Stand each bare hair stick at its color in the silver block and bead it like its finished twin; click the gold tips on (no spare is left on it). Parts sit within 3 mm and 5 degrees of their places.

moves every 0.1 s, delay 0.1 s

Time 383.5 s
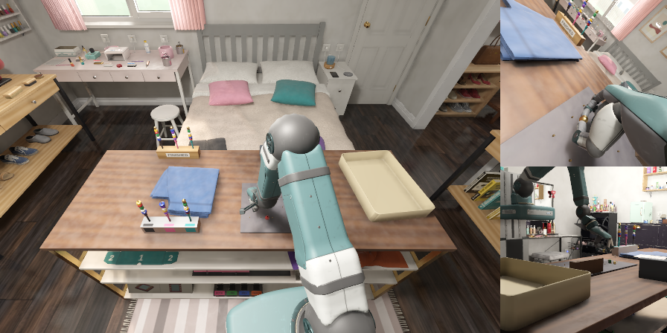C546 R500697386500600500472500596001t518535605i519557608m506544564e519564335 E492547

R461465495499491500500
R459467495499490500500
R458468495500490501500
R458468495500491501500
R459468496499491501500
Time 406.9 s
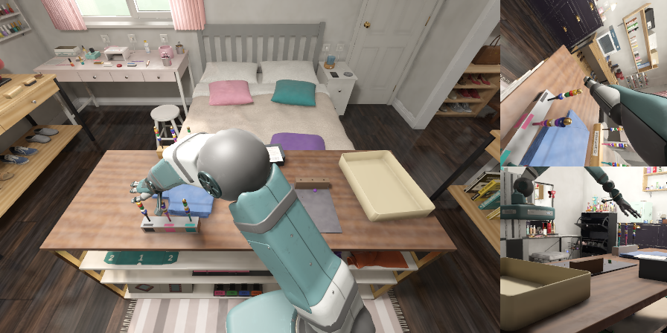C546 R419657368509594533404500527031t560601573i527642598m504653602e494553307 E492547

Rt501499499
Rt501499499
Rt501498499
Rt502498499
Rt504497499
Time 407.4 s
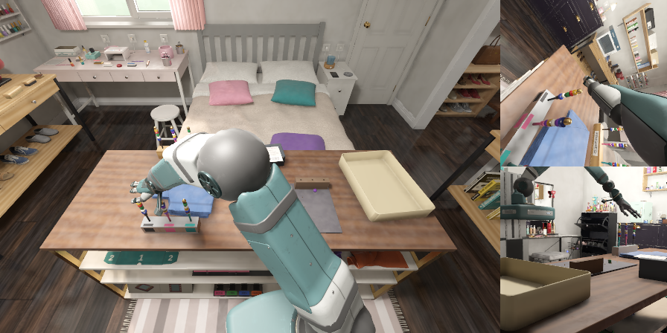C546 R419657368509594533404500527033t561600572i527642598m504653602e494553307 E492547

Rt507496499
R507502509498501502500t508496499
R509504510498504504500t509495499
R510506511497507507500t510495499
R512507511497509510500t509495499
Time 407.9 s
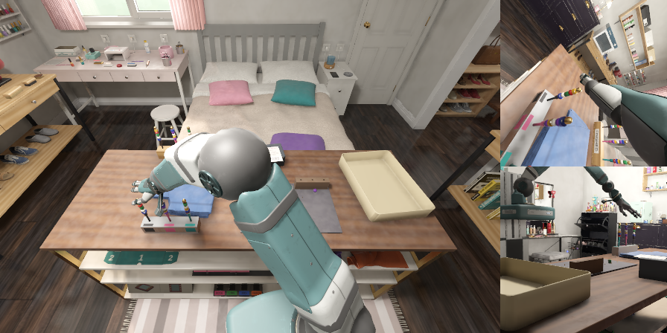C546 R419658368507595532405497532038t571594571i527642598m504653602e494553307 E492547

R514508512497510511500t509495499
R515509512497511512500t507495499
R515510512498510513500t505496499
R516510512499510513500t501497500
R516510512499509513500t501497501
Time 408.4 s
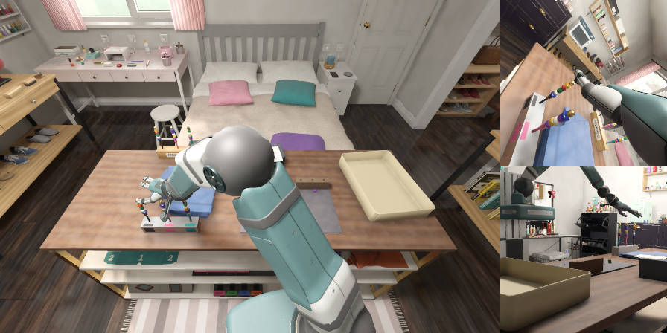C546 R424663370491596528418477552046t582587569i527642598m504653602e496553310 E492547

R516511512500508514500
R516512512501508514500t501498502
R516511511501507513500t501498502
R515510510501505511500t501498502
R512508509501503508500t500498502
